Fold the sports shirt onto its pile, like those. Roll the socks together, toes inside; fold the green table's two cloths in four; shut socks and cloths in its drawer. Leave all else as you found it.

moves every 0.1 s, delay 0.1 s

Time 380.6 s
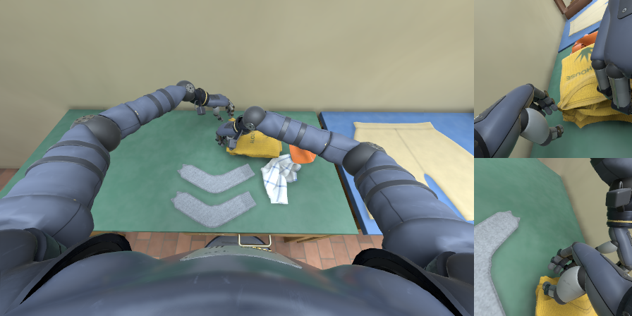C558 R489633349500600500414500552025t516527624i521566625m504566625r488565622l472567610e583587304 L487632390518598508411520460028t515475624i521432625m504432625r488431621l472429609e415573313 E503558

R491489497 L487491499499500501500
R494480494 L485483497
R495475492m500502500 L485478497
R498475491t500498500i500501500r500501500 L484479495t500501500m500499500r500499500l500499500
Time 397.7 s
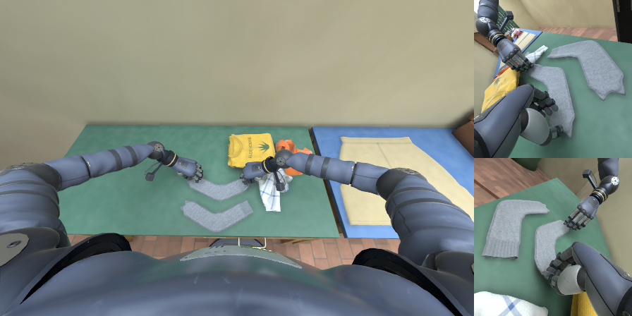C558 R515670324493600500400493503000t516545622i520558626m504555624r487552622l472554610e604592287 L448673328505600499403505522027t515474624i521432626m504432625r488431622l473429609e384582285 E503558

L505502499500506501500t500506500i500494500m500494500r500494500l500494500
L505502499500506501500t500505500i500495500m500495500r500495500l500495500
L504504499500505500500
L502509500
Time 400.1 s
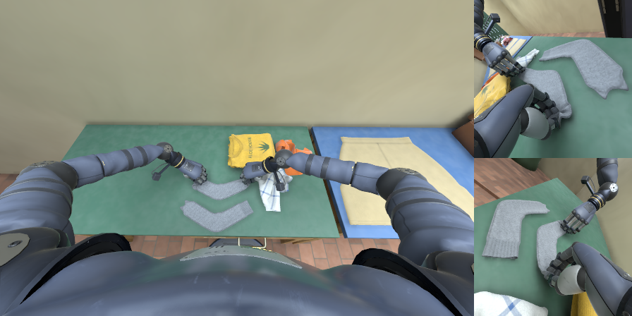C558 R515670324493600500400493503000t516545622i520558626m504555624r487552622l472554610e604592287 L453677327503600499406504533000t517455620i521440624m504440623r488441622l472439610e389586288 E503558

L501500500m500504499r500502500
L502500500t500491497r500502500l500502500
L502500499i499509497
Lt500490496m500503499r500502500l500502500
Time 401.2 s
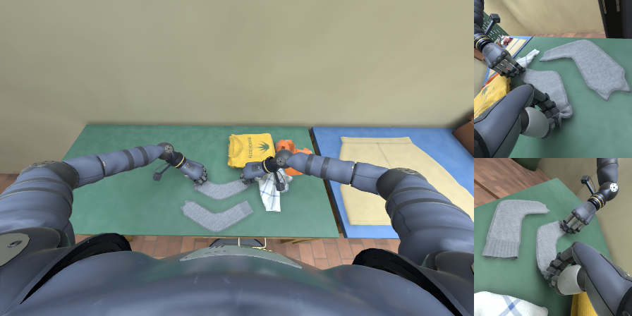C558 R515670324493600500400493503000t516545622i520558626m504555624r487552622l472554610e604592287 L453677327504600499406504533000t517455621i521440625m504442624r488445622l473443610e389586288 E503558

R500496499 L500488498
R500496499 L500487498
R500495499 L499487498
R499495499 L499486498
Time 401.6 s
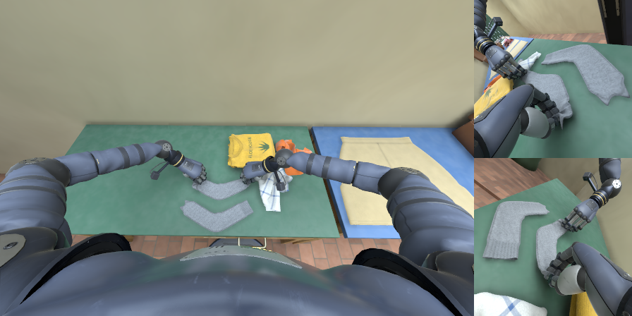C558 R515669323493600500400493503000t516545622i520558626m504555624r487552622l472554610e604591287 L453672326503600499406504533000t517455621i521440625m504443624r488446622l473444610e387582288 E503558

R499491497 L500484496500499500500
R500484493 L499479492500498500500
R500478490 L499475489500497500500
R500477488 L499474488500497500500
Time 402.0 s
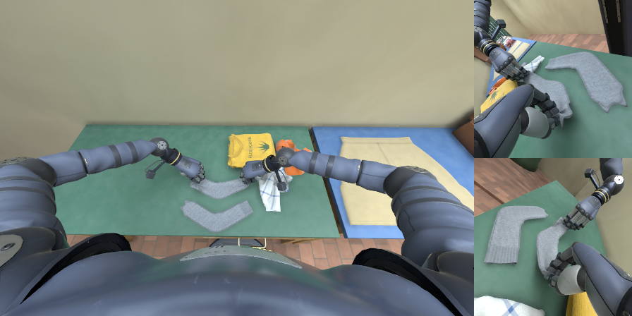C558 R515663321493600500400493503000t516545622i520558626m504555624r487552622l472554610e606590287 L453664323503600499405503531000t517455621i521440625m504443624r488446622l473444610e383578286 E503558

R500477488 L499475488499497500500
R500477489 L498475489499497500500
R500481486 L498480486500497500500
R500489481 L499489481500497500500
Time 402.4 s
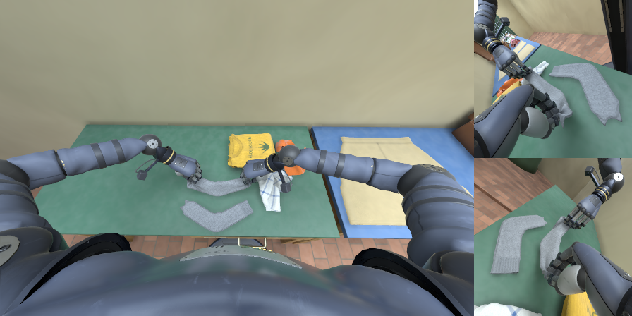C558 R515654317493600500400493503000t516545622i520558626m504555624r487552622l472554610e610585286 L452653319503600499404503527000t517455621i521440625m504443624r488446622l473444610e377572281 E503558

R499495477 L499495477e490489488
R499497476 L499497476499498500500
R500498477 L499497477500497500500
R500498477e506499493 L499498476
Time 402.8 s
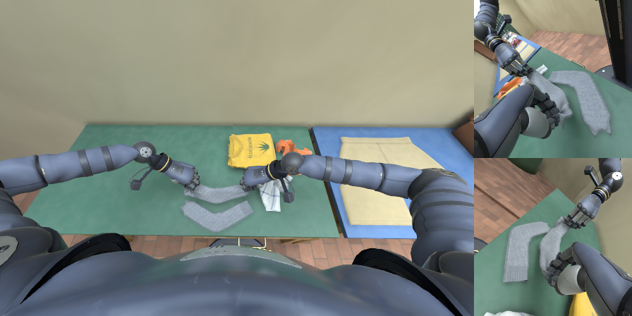C558 R515651307493600500400493503000t516545622i520558626m504555624r487552622l472554610e614585283 L452651309503600499403503523000t517455621i521440625m504443624r488446622l473444610e373568276 E503558

R499497477 L499497476500498499500
R499497477 L499497476499498499500
R500498482 L499498482499498500500
R500499491 L500499492
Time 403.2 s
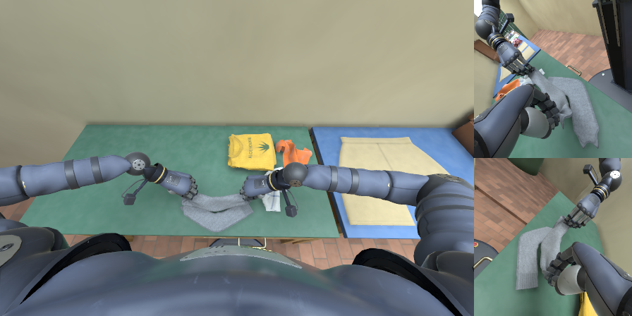C558 R514650297493600500400493503000t516545622i520558626m504555624r487552622l472554610e616585280 L452650299504600499402504520000t517455621i521440625m504443624r488446622l473444610e370566269 E503558

hold
hold
hold
hold
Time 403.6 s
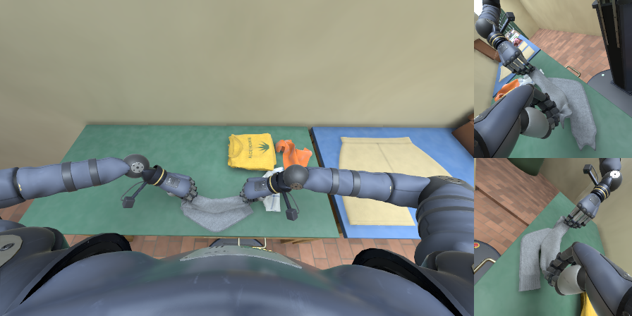C558 R514650296493600500400493503000t516545622i520558626m504555624r487552622l472554610e617586279 L452650298503600499402504519000t517455621i521440625m504443624r488446622l473444610e369565268 E503558

hold
hold
R500499491 L499499491
R500498483 L499498482
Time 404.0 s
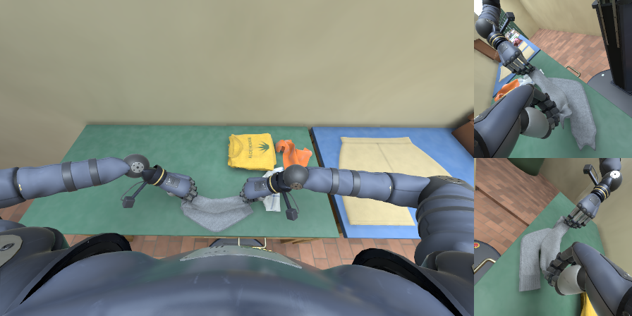C558 R514650296493600500400493503000t516545622i520558626m504555624r487552622l472554610e617586279 L452650298504600499402504519000t517455621i521440625m504443624r488446622l473444610e369565268 E503558

R500497477 L499497477
R500497477 L499497476
R500498478 L499498477
R500498479 L499498479
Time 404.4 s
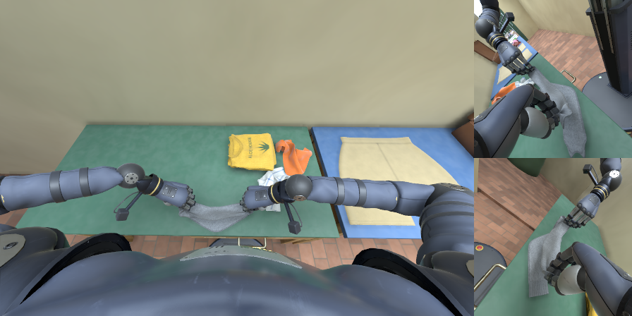C558 R514649287493600500400493503000t516545622i520558626m504555624r487552622l472554610e618587275 L451649289503600499402504519000t517455621i521440625m504443624r488446622l473444610e367563264 E503558

R500498479 L499498479
R500498480 L499499479
R500504486 L499504485500501500500
R500510493 L499510493500502500500
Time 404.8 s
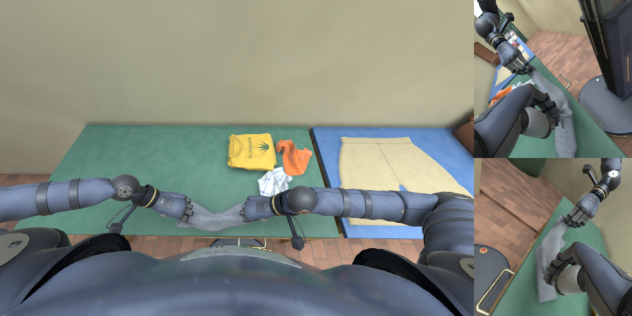C558 R514649278493600500400493503000t516545622i520558626m504555624r487552622l472554610e620589271 L451649280503600499402504519000t517455621i521440625m504443624r488446622l473444610e365561258 E503558

R500513497 L500513497500502500500
R500514499 L500513499500502500500
R500513503 L500512503500502500500
R500512507 L500512508500502500500
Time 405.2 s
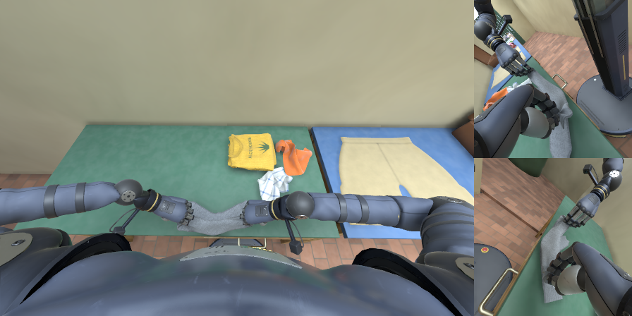C558 R514654277493600500400493503000t516545622i520558626m504555624r487552622l472554610e619591268 L451654278504600499403504523000t517455621i521440625m504443624r488446622l473444610e366563259 E503558

R500511511 L500512511500502500500
R500512512 L500512511
R500512512 L500511511500501500500
R500511511 L501511511501502500500
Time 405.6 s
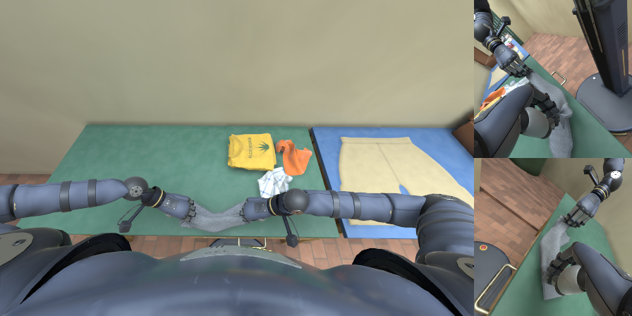C558 R514659281493600500400493503000t516545622i520558626m504555624r487552622l472554610e618592270 L451659283504600499403504525000t517455621i521440625m504443624r488446622l473444610e368566263 E503558

R501511510 L501511511
R501511510 L500511511500501500500
R500512510 L500511511500502500500e506506512
R500512511 L500512510
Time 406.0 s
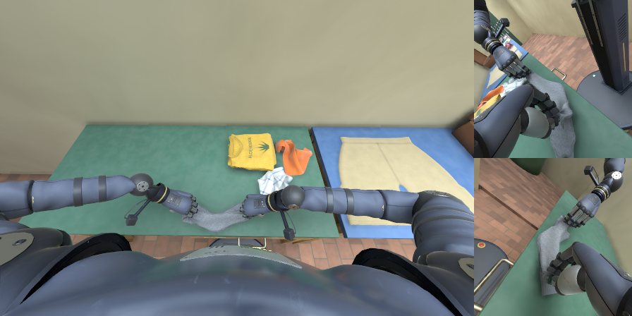C558 R514664286493600500400493503000t516545622i520558626m504555624r487552622l472554610e616593273 L451664288504600499404504527000t517455621i521440625m504443624r488446622l473444610e370570267 E503558

R501511511 L500512511500501500500
R501511510 L500511510500502500500
R500510508e495499507 L501509508
R500509506 L501508506500501501500
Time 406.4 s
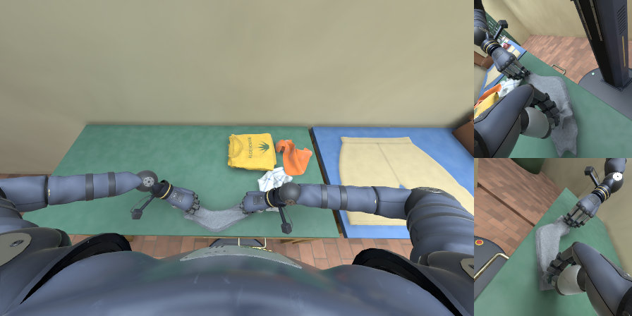C558 R515669290493600500400493503000t516545622i520558626m504555624r487552622l472554610e614593275 L451669292504600499405504530000t517455621i521440625m504443624r488446622l473444610e373573271 E503558

R500508505 L500508505500502501500
R500508504 L500509505
R500507505 L500508505500501500500
R500507505 L500507504500501500500
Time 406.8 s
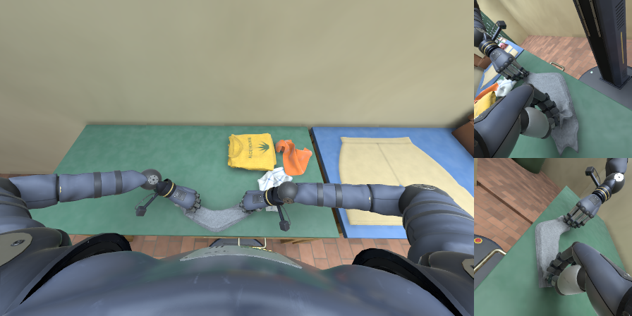C558 R515673293493600500400493503000t516545622i520558626m504555624r487552622l472554610e612593277 L451673294503600499405503532000t517455621i521440625m504443624r488446622l473444610e375576274 E503558

R500505503 L500505502
hold
hold
L500499500
hold
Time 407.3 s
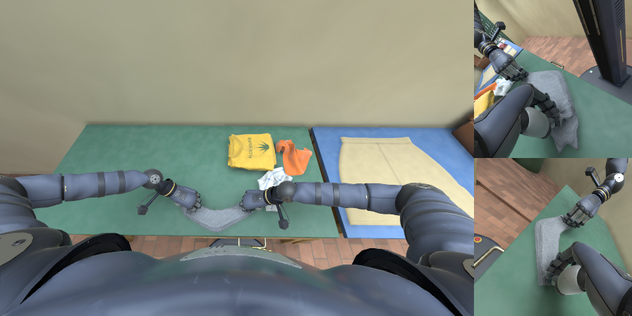C558 R515674294493600500400493503000t516545622i520558626m504555624r487552622l472554610e611594278 L451674295503600499405503532000t517455621i521440625m504443624r488446622l473444610e376577274 E503558

hold
R501500499t502512495i500488496l500501500 L499500500t500491496i500510497m500503499
R502500499t501502499i501494498m500501501r500504500l500504500 L498500500t499500500i500505499m500499500r500496500l499496500
R502500499t500492501i501500499m500505501r500508500l500507500 L497500500t498511503i500498500m500495501r500492500l499492500
Rt499488502i500502499m500506501r500508500 Lt498514503i500497500m500494501r500492500l500492500
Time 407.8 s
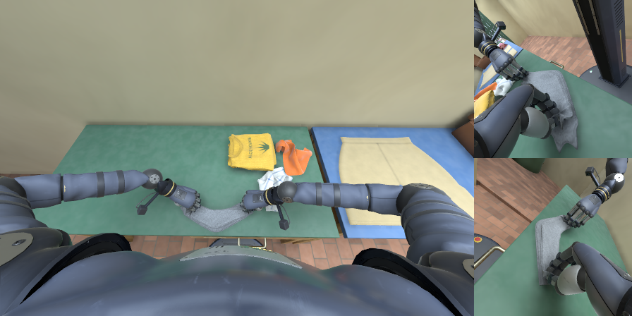C558 R515674294493600500400493503000t516544622i521558626m504555624r487553622l472556610e612594278 L450674295503600499405503532000t517456622i521441625m504442624r488444622l472442610e376577274 E503558

R502500500t499485502i500506500m500507501r500509500l500506499 L498500500t498518502i500491500m500492501r500491500l500493500
R502500500t499490502r500505500l500506500 L498500501t500508501i500496500m500497500r500496500
R502500499t500493501i500505501m500505501r500506500l500507500 L498500501t500508500i500494500m500494500r500494500l500493500
Rt500497500i500503500l500506500 L498500500t500503500m500497500l500495500
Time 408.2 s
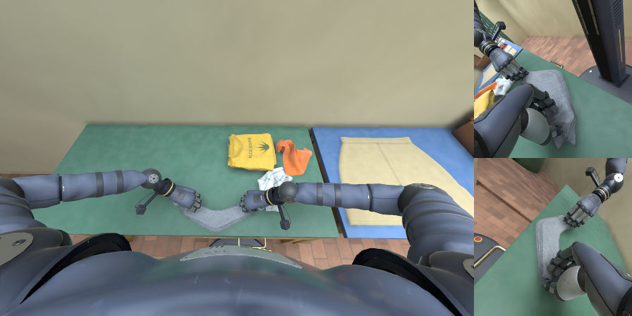C558 R516674293493600500400493503018t515530625i521563625m504563625r487563622l472564609e612593277 L449674295503600499405503532022t515472624i521435625m504435625r488435622l472433610e375577274 E503558

R501500499t500497500i500504500m500504500r500504500l500505500 L497500500t500506500i500494500m500494500r500494500l500493500
R502500499 Lt500503500i500497500l500497500
Rt500496500i500504500m500504500r500504500l500504500 L498499500t500506500i500495500m500494500r500494500l500495500
R502500500 L497499500t500504500m500496500r500496500
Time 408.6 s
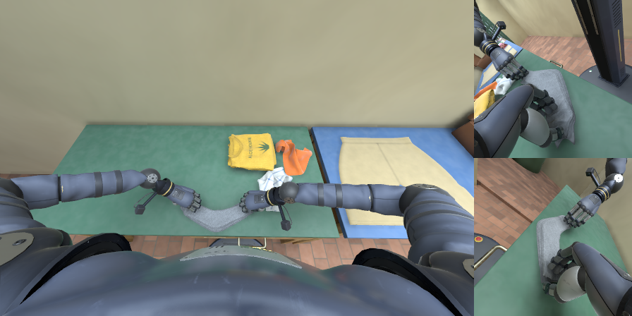C558 R516675293493600500400493503025t515527625i521567625m504567625r487567622l472570609e613593277 L448674295503600499405503532033t515477624i521429625m504429625r487429622l472427610e375577273 E503558

Rt500495500i500504500m500504500r500505500l500504500 L497500501t500506500i500494500m500495500r500495500l500494500
R502500500 L497500501
R503498500 L494498502
R504495500 L491496504
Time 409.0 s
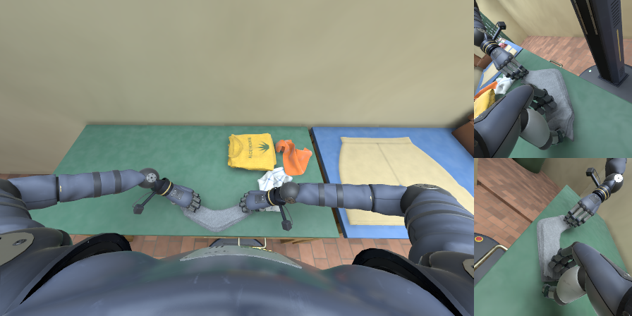C558 R517674293493600500400493503034t515522625i521571625m504571625r487572622l472574609e613593277 L447674296503600499405503532044t515483624i521423625m504424625r487423622l472421610e375576273 E503558

R505494501 L489495505
R505493501 L489495505
R505493501 L489495505
R504493501 L489495505500501499500
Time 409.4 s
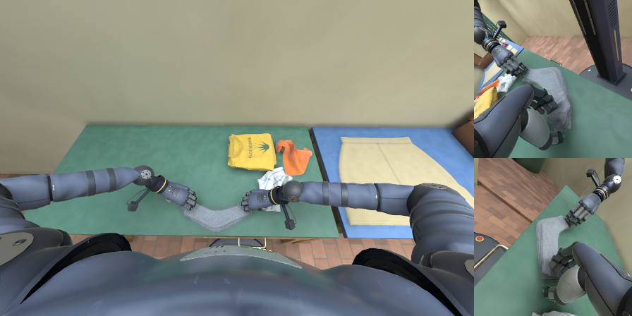C558 R519672293493600500400493503035t515522625i521571625m504571625r487573622l472574609e615591276 L442672298503600499405503532045t515483624i521423625m504423625r487423622l472421610e373574271 E503558

R502487499500503501500 L489492507499503497500
R499480497500506503500 L488489509498505495500
R497477496501508503500 L488487510497506493500
R497476497501508503500 L488487510497506493500
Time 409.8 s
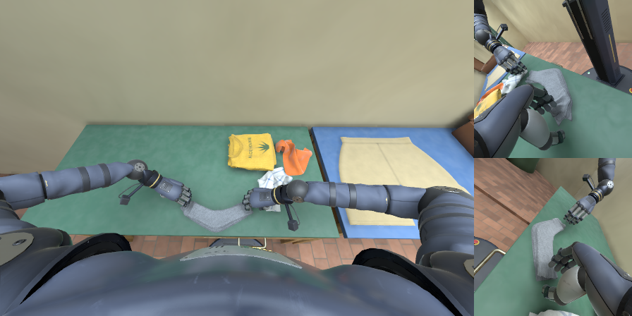C558 R520665293490600501401490508035t515522625i521571625m504571625r487573622l472574609e618589274 L438668301508600497408509537045t515483624i521423625m504423625r487423622l472420610e372573270 E503558

R498476497500507503500 L488487510497506493500
R498478497500507503500 L489488509497506493500
R498487498 L494493506498504495500
hold
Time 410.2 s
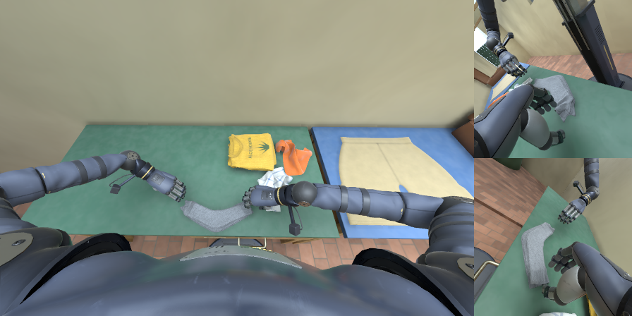C558 R518656292487599503403486519035t515522625i521571625m504571625r487573622l472574609e622588268 L433663305519598491413520544045t515483624i521423625m504423625r487423622l472420610e372572271 E503558

R500499500
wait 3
R500501500 L500500499
R499501499
hold
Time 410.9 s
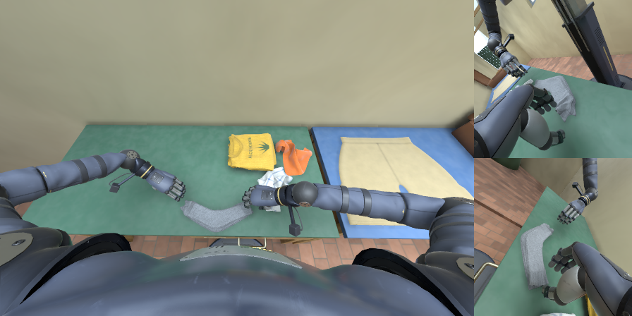C558 R518655292487599503403486519035t515522625i521571625m504571625r487573622l472574609e622588267 L433663305519598491413521545045t515483624i521423625m504423625r487423622l472420610e373573271 E503558

hold
hold
L508507494501500502500t501497500i500501500r500501500l500501500
L517513489501500504500t501492500i500503500m500502500r500502500l500503500
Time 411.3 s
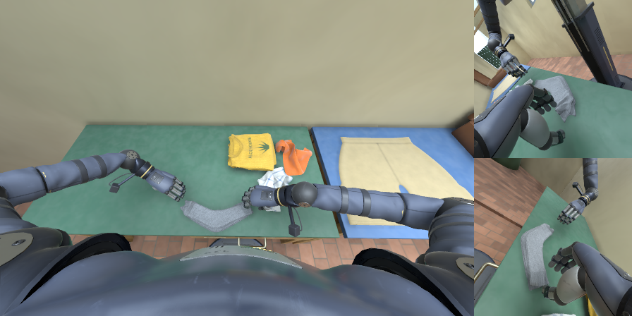C558 R518655291487599503403486519035t515522625i521571625m504571625r487573622l472574609e622589267 L433663305519598491413521544045t515483624i521423625m504423625r487423622l472421610e372573271 E503558

L522515487502500504500t500497500i500501500m500501500e504505506
L522514488502500504500t500491499i500504500m500503500r500503500l500503500
L521515488502500504500t500499500i500501500m500501500
L520515488502500504500t501492499i500504500m500502500
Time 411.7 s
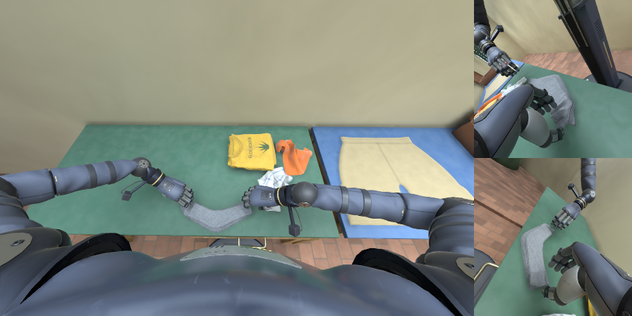C558 R518655291487599503403486519035t515522625i521571625m504571625r487573622l472574609e622589267 L442669299512599493412514545035t515476624i521426625m504425625r487426622l472424610e374575273 E503558

L513512492t500504501i500501500
L505509497501500501500
L500508499
L500508500
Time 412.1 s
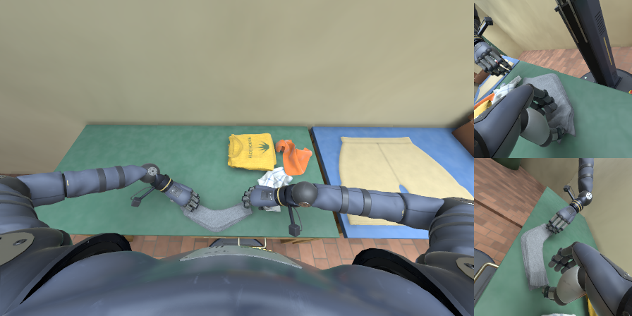C558 R518655291487599503403486519035t515522625i521571625m504571625r487573622l472574609e622589267 L447674297509599495411510545035t515478625i521428625m504427625r487427622l472424610e376578275 E503558

L500506500
L500503500
L500502500
L500502500t500499500i500502500m500502500r500502500l500502500
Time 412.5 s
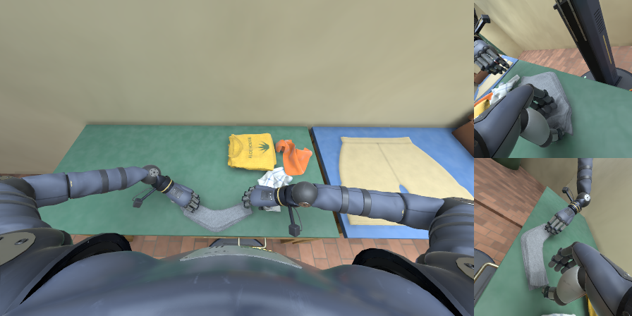C558 R518655291487599503403486519035t515522625i521571625m504571625r487573622l472574609e622589267 L447676297509599495411510545037t515479625i521428625m504427625r487427622l472424610e377580275 E503558

Lt500493499m500501500r500505500l500506500
L501502499t501486497i500506499m500503499r500505500
Lt502478494i499509498m500505499r500504500
L502501499t502481495i499510498m500506499r500503500l501502500
Lt501487496i500508498m500505499r500503500l501503500
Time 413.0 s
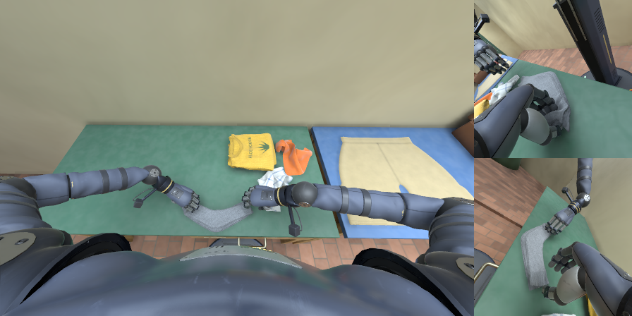C558 R518655291487599503403486519035t515522625i521571625m504571625r487573622l472574609e622589267 L447677296509599495411510545020t516467622i521433624m504430624r488432622l472430610e377580275 E503558

L501499499t500493498i500506499m500504499r500504500l500504500
L501500499t500496499i500505499m500504499r500504500l500504500
L501500499t500496499l500503500
L502500499t500495499i500505499m501503500r500503500l500503500
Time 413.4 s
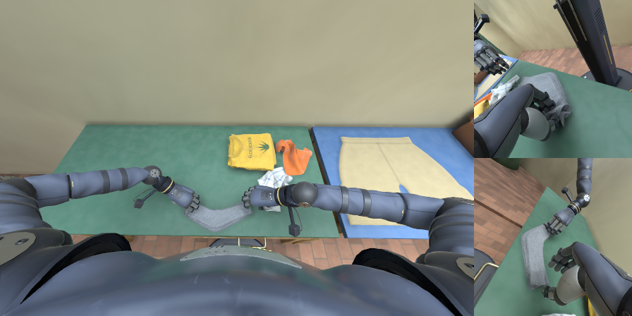C558 R518655291487599503403486519035t515522625i521571625m504571625r487573622l472574609e622589267 L447677296509599495411510545003t517456619i521440623m504436623r488436622l472434610e377580275 E503558

Lt500494498i500505499m501503500
Li500506499r500503500l500503500
L502500499t500494498i500507498m500503500
Lt500493498r500502500
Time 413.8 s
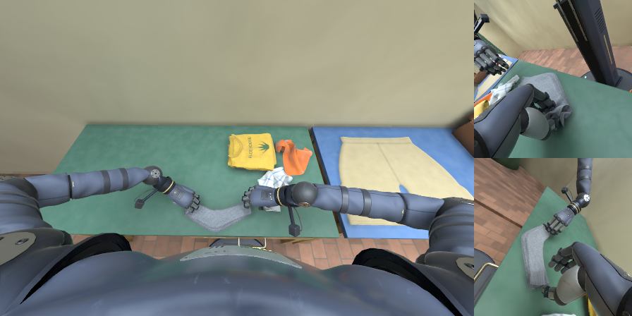C558 R518655291487599503403486519035t515522625i521571625m504571625r487573622l472574609e622589267 L448677296509599495411510545001t517455620i521440624m505439623r488439622l472437610e377580275 E503558

L502500499i500508498m500502500r500502500l500502500
Lt500492497m500502500r500502500
L501500499t500492497l500502500
L501500499t500491496i499509497m500502499r500502500
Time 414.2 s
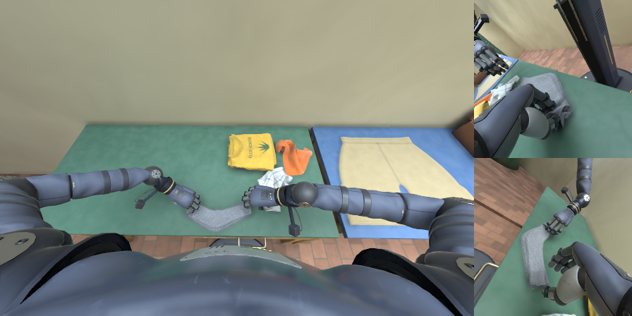C558 R518655291487599503403486519035t515522625i521571625m504571625r487573622l472574609e622589267 L449677296509599495411510545000t517455621i521440624m505441623r488442622l472439610e378580275 E503558

L502500499l500502500
Li499510497m500502500
hold
hold
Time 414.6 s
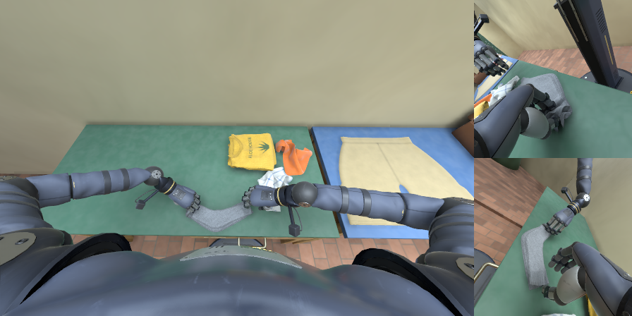C558 R518655291487599503403486519035t515522625i521571625m504571625r487573622l472574609e622589267 L449677295509599495411510545000t517455621i521440625m504442624r488443622l472442610e378580275 E503558

Lt501490496m500502500r500501500
Lt501489496i500510497m500502499l500501500
L500498499501500502500
L502494499503500506500i499511496m500502499r500501500
L503492498504500508500t500489495r500501500l500501500
L504490498504500508500
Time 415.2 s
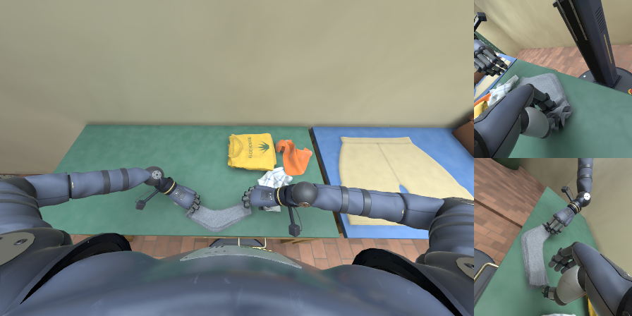C558 R518655291487599503403486519035t515522625i521571625m504571625r487573622l472574609e622589267 L449676295505600497411506546000t517455621i521440625m504443623r488444622l472443610e377579276 E503558

L505491497505500509500i500512496e501491509
L508491496506500512500
L510491495506500513500
L510492495506500513500m500502499
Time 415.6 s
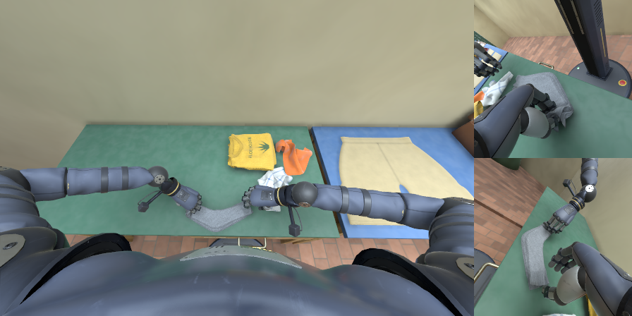C558 R518655291487599503403486519035t515522625i521571625m504571625r487573622l472574609e622589267 L451672294491599505412489545000t517455621i521440625m504443623r488445622l472443610e378575279 E503558

L510495494507500514500
L511497494508500515500
L512499494508500515500
L512501494507500515500t501488495
